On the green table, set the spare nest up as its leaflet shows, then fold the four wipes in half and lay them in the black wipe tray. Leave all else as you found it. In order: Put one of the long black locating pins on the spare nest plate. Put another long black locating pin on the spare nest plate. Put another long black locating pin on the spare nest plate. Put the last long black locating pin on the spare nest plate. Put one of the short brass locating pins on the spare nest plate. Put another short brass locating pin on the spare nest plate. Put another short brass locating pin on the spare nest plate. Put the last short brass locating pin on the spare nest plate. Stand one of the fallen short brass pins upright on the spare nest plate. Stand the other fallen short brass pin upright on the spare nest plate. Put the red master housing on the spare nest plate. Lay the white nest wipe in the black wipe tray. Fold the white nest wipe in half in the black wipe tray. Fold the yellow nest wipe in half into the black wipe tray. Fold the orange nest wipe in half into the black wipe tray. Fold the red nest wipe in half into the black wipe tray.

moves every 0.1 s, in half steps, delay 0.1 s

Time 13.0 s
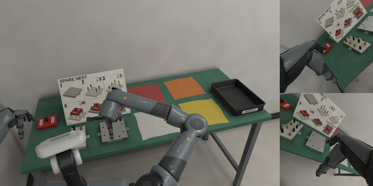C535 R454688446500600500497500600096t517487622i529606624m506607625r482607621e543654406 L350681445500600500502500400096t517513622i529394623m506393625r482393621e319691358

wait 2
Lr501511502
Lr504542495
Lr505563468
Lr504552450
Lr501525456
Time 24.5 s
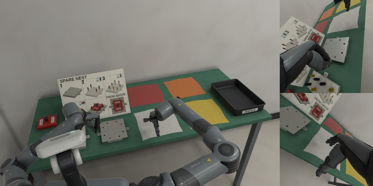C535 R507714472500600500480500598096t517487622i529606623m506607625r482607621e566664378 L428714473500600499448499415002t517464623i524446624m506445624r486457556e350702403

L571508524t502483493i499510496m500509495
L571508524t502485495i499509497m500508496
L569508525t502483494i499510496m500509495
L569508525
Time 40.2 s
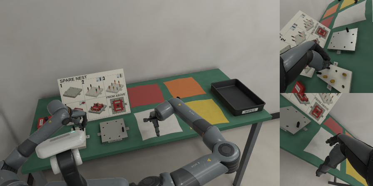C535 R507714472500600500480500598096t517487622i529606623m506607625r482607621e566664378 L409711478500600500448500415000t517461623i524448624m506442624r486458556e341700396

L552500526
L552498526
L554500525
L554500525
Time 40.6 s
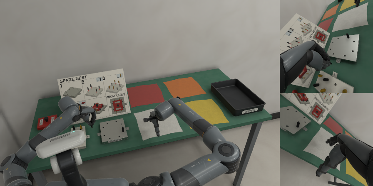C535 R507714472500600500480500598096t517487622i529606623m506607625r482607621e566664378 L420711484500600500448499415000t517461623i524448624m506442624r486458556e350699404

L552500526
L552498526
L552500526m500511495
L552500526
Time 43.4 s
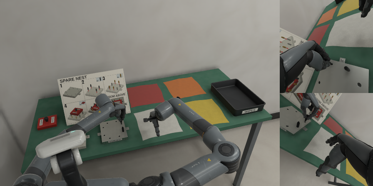C535 R507714472500600500480500598096t517487622i529606623m506607625r482607621e566664378 L458723501500600500448500415001t516462623i524448624m506442624r486457556e383695418

L500506500
L500506500
L499506498
L499506498
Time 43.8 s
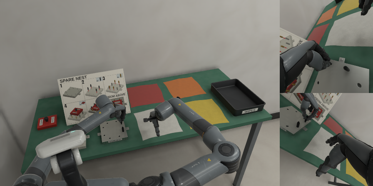C535 R507714472500600500480500598096t517487622i529606623m506607625r482607621e566664378 L458724502500600500448500415001t516462623i524448624m506442624r486457556e383696418

L500506500
L500508500
L500508500
L500506500
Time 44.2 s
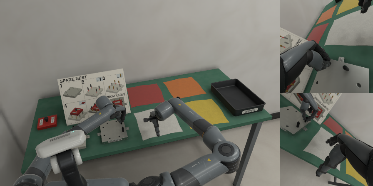C535 R507714472500600500480500598096t517487622i529606623m506607625r482607621e566664378 L458726501500600500448500415001t516462623i524448624m506442624r486457556e383697418

L500506500
L499506498
L499506498
hold
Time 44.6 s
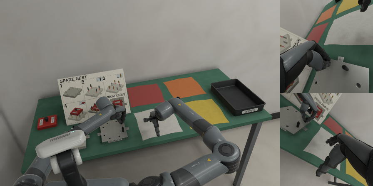C535 R507714472500600500480500598096t517487622i529606623m506607625r482607621e566664378 L458727501500600500448500415000t516462623i524448624m506442624r486457556e383698418

Lt501487496m500510495
Lt502485495i500504498
Lt502483494m500511494
L498504501t501492497i500502499m500506497
Lt500501500i500500501m500501500
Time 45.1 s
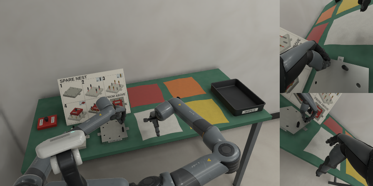C535 R507714472500600500480500598096t517487622i529606623m506607625r482607621e566664378 L458727501500600500448500415000t516462623i524449623m506443623r486457556e383698418

Li500499500m500499500
Lt500502500i500498500m500498500
Lt500502500i500497500m500498500
Lt500502500i500496500m500497500
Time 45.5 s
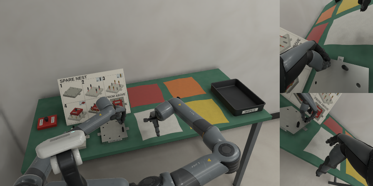C535 R507714472500600500480500598096t517487622i529606623m506607625r482607621e566664378 L458728501500600500448500415005t516465623i524448623m506440624r486457556e383698418

Lt500509500i501486501m500491501r500502504
Lt500508500r500503506
Lm500495501r500502507
Lr500501506
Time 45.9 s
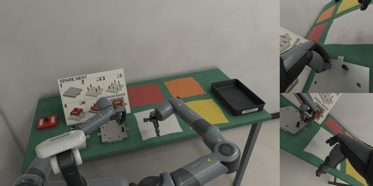C535 R507714472500600500480500598096t517487622i529606623m506607625r482607621e566664378 L458728501500600500448500415023t516473623i525435624m506432625r487459561e383698418

Lr500500504
Li500499500
Lr500500501
Lr500500501
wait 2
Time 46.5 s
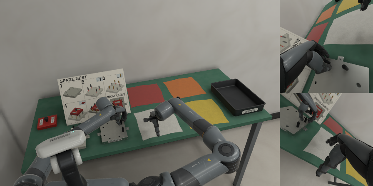C535 R507714472500600500480500598096t517487622i529606623m506607625r482607621e566664378 L458728501500600500448500415025t516474623i525432625m506432625r487460566e383698418

L500496500
L500490500
L500484500
L500478500
L500470500
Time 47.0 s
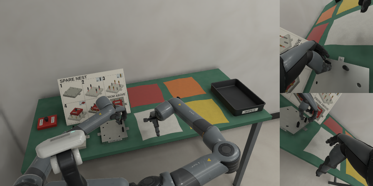C535 R507714472500600500480500598096t517487622i529606623m506607625r482607621e566664378 L458725502500600500448500415025t516474623i525432625m506432625r487460567e383696418

L499464498
L497458497
L490458498
L471470493
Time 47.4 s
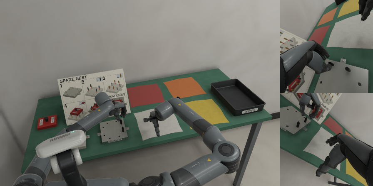C535 R507714472500600500480500598096t517487622i529606623m506607625r482607621e566664378 L458718501500600500448500415025t516474623i525432625m506432625r487460567e383694419

L453484485
L438494483
L433498480
L432500479e439508480
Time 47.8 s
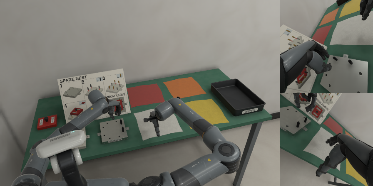C535 R507714472500600500480500598096t517487622i529606623m506607625r482607621e566664378 L446714498500600500448500415025t516474623i525432625m506432625r487460567e372695416

L433500480
L433500480
L431500479
L431500479
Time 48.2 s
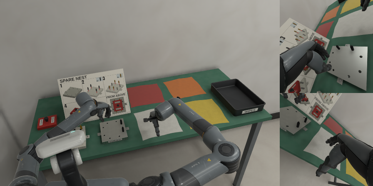C535 R507714472500600500480500598096t517487622i529606623m506607625r482607621e566664378 L433714495500600500448500415025t516474623i525432625m506432625r487460567e362697412

L433500480
L433500480
L432500479
L432500479
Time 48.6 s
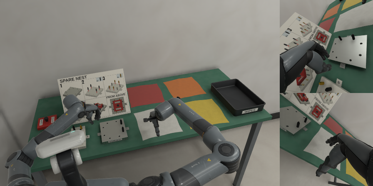C535 R507714472500600500480500598096t517487622i529606623m506607625r482607621e566664378 L416714490500600500448500415025t516474623i525432625m506432625r487460567e348699404

L433500480
L438502483
L445508484
L463524490
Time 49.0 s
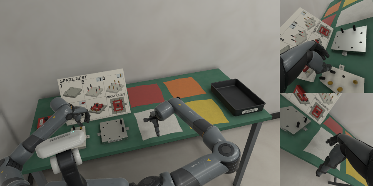C535 R507714472500600500480500598096t517487622i529606623m506607625r482607621e566664378 L404714486500600500448500415025t516474623i525432625m506432625r487460567e342699398

L481538495
L495542498
L500540500
L502532499
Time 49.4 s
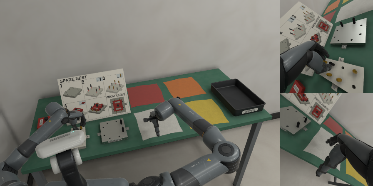C535 R507714472500600500480500598096t517487622i529606623m506607625r482607621e566664378 L398721485500600500448500415025t516474623i525432625m506432625r487460567e339702393

L502524499
L500518500
L500512500
hold
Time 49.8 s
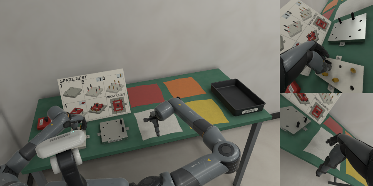C535 R507714472500600500480500598096t517487622i529606623m506607625r482607621e566664378 L399727485500600500448500415025t516474623i525432625m506432625r487460567e339705392

hold
hold
L497500499t501496500i500505500m500506500
L496500500
Li500505500m500506499
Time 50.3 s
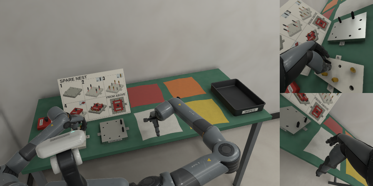C535 R507714472500600500480500598096t517487622i529606623m506607625r482607621e566664378 L398728485500600500448500415021t517472623i525435625m506435625r487460567e339705392

Lt500497501i500505500m500506500
Lt500497500i500505500m500505500
Lt500496500i500505500m500505500
Lt500495500i499505500m500506500
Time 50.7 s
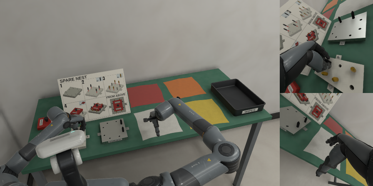C535 R507714472500600500480500598096t517487622i529606623m506607625r482607621e566664378 L398728485500600500448500415009t517468624i525442625m506443625r487460567e339705392

Li499505500m500505500
Lt500499500i500501500m500501500
Lt501494498i500503498m500502498r500500499
Lt502487495i500506497m500504497r500500497
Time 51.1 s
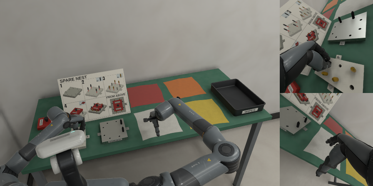C535 R507714472500600500480500598096t517487622i529606623m506607625r482607621e566664378 L398728485500600500448500415006t517467624i524443625m506446625r487460567e339705392

Lt502483493i499509496m500507496
Lr500500497
Lt502485495i499511496r500500497
Li499512496r500500497
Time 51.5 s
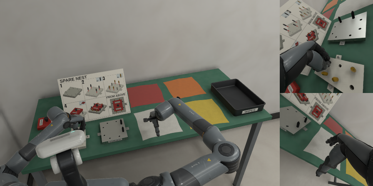C535 R507714472500600500480500598096t517487622i529606623m506607625r482607621e566664378 L398728485500600500448500415001t517463622i524443625m506448623r487459563e339705392

Lr500500497
Lr500500497
hold
Lm500505498r500499498
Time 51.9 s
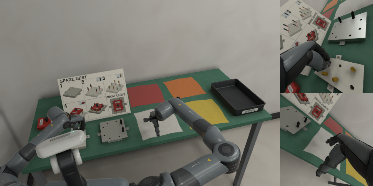C535 R507714472500600500480500598096t517487622i529606623m506607625r482607621e566664378 L398728485500600500448500415001t517463623i524443625m506448623r487459559e339705392

L500496500
L500492500
L500488500r500499499
L500486500
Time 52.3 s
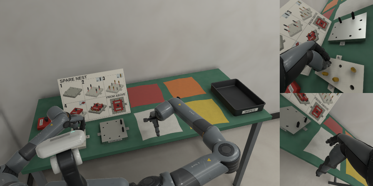C535 R507714472500600500480500598096t517487622i529606623m506607625r482607621e566664378 L398727485500600500448500415001t517463623i524443625m506448624r487458558e339704392

L500482500
L500480500
L499482498
L499486498
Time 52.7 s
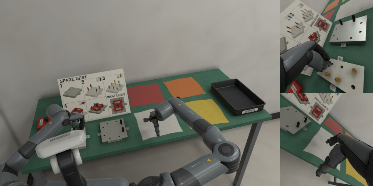C535 R507714472500600500480500598096t517487622i529606623m506607625r482607621e566664378 L398723485500600500448500415001t517463623i524443625m506448624r487458557e339703393

L500480500
L500474500
L500466500
L503462501
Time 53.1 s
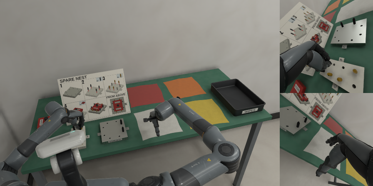C535 R507714472500600500480500598096t517487622i529606623m506607625r482607621e566664378 L398717485500600500448500415001t517463623i524443625m506448624r487458557e339701394

L512464503
L522476506i499512495m500504498r500499499
L533488512
L539496516
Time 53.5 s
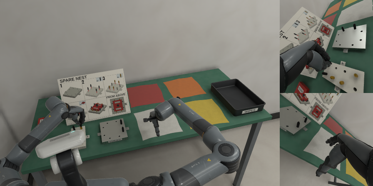C535 R507714472500600500480500598096t517487622i529606623m506607625r482607621e566664378 L401712486500600500448500415001t517463623i524444625m506448624r486457557e340699397

L543498514
L543500514
L545500514
L546498515e528492525
